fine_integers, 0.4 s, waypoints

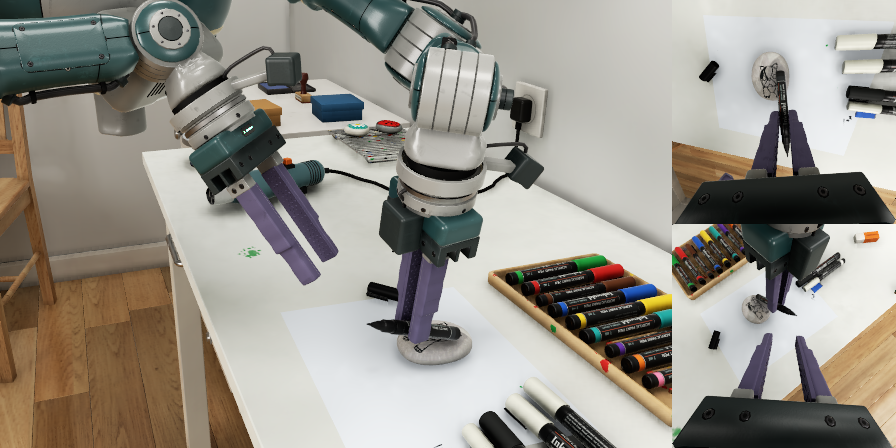R 315 141 125, 32 48 -82, 73 -68 -11, 32. L 357 222 66, -23 2 -97, 96 13 -23, 12. Camera 856 -41 390, -87 33 -38, 35 94 0
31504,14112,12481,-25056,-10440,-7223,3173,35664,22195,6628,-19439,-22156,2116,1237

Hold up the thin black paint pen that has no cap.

31510,14110,12464,-25057,-10443,-7219,3173,35554,22019,7147,-15815,-24455,3521,0
